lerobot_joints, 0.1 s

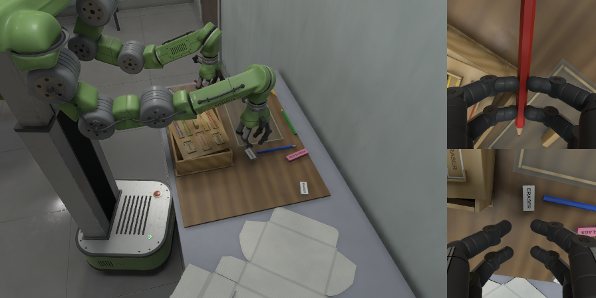R joints -10 23 60 26 125 141 109, 610 -103 136, -1 0 -100, 89 45 0, 21, tips 18 -19 146, 18 19 146, -18 19 147, -18 -18 147. L joints -1 -30 89 56 115 153 -15, 451 192 103, 0 1 -100, 67 75 1, 6, tips 19 12 130, 18 -10 130, -18 -11 130, -18 11 130. Torso joints 677. Base. Camera 527 -892 964, -2 67 -74, 100 2 0
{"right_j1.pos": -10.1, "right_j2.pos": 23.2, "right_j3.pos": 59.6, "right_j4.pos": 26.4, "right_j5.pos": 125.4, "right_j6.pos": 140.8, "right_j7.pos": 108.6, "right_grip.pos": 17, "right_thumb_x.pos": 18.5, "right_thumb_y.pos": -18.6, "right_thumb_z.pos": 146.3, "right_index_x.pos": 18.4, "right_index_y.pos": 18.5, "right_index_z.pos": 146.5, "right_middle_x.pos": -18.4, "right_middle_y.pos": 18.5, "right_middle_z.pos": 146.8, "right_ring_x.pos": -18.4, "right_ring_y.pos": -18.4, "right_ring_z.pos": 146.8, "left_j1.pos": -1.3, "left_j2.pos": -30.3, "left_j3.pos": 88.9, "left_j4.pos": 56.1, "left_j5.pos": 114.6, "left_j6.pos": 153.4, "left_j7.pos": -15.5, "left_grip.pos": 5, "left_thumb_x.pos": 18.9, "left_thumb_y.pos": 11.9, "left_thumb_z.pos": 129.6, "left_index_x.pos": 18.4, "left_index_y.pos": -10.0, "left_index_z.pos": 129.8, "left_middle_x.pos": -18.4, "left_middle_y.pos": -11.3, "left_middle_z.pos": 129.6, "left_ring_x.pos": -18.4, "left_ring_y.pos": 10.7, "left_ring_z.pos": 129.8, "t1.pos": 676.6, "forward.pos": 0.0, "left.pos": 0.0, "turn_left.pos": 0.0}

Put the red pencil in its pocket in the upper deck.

{"right_j1.pos": -10.1, "right_j2.pos": 23.2, "right_j3.pos": 59.6, "right_j4.pos": 26.4, "right_j5.pos": 125.5, "right_j6.pos": 140.8, "right_j7.pos": 108.6, "right_grip.pos": 17, "right_thumb_x.pos": 18.5, "right_thumb_y.pos": -18.7, "right_thumb_z.pos": 146.3, "right_index_x.pos": 18.4, "right_index_y.pos": 17.8, "right_index_z.pos": 146.5, "right_middle_x.pos": -18.4, "right_middle_y.pos": 18.6, "right_middle_z.pos": 146.7, "right_ring_x.pos": -18.4, "right_ring_y.pos": -18.3, "right_ring_z.pos": 146.8, "left_j1.pos": -8.9, "left_j2.pos": -28.9, "left_j3.pos": 88.9, "left_j4.pos": 54.4, "left_j5.pos": 115.9, "left_j6.pos": 152.5, "left_j7.pos": -19.8, "left_grip.pos": 0, "left_thumb_x.pos": 18.8, "left_thumb_y.pos": 9.8, "left_thumb_z.pos": 128.4, "left_index_x.pos": 18.4, "left_index_y.pos": -4.5, "left_index_z.pos": 126.8, "left_middle_x.pos": -18.4, "left_middle_y.pos": -6.0, "left_middle_z.pos": 127.0, "left_ring_x.pos": -18.4, "left_ring_y.pos": 4.2, "left_ring_z.pos": 126.4, "t1.pos": 676.6, "forward.pos": 0.0, "left.pos": -0.1, "turn_left.pos": 0.0}
